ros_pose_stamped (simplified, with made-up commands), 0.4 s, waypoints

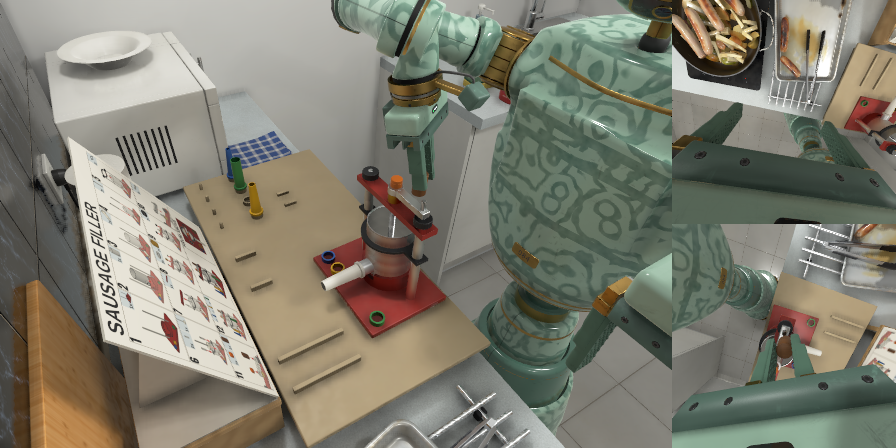R 376 -64 348, -11 18 -98, 85 52 0, 20. L 477 324 412, 0 0 -100, 0 -100 0, 110. Base. Camera 741 336 730, -35 -65 -67, -88 48 -1
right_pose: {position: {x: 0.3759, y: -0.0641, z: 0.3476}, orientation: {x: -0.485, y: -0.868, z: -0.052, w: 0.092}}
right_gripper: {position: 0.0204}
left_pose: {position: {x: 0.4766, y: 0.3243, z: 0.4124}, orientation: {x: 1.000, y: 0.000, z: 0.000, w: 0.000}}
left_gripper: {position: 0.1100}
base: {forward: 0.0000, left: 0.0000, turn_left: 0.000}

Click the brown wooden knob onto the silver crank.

right_pose: {position: {x: 0.3709, y: -0.0561, z: 0.3424}, orientation: {x: -0.486, y: -0.868, z: -0.052, w: 0.092}}
right_gripper: {position: 0.0000}
left_pose: {position: {x: 0.4766, y: 0.3245, z: 0.4124}, orientation: {x: 1.000, y: 0.000, z: 0.000, w: 0.000}}
base: {forward: 0.0000, left: 0.0001, turn_left: 0.000}
